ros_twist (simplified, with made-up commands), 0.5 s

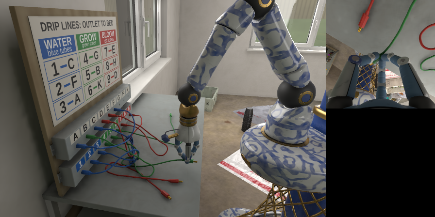R 429 -22 52, -2 -2 -100, -21 -98 2, 5, tips 0 -12 146, 5 7 145, -6 8 144. Base. Camera 632 582 529, -17 -90 -40, -98 18 0

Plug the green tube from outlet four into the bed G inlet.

twist: {linear: {x: -0.036, y: -0.093, z: 0.033}, angular: {x: -0.06, y: 0.07, z: 0.53}}
gripper: {position: 0.010}
thumb: {thumb_x: 0.000, thumb_y: 0.000, thumb_z: 0.000}
index: {index_x: 0.000, index_y: 0.000, index_z: 0.000}
middle: {middle_x: 0.000, middle_y: 0.000, middle_z: 0.000}
cmd_vel: {linear: {x: 0.000, y: 0.000}, angular: {z: 0.000}}
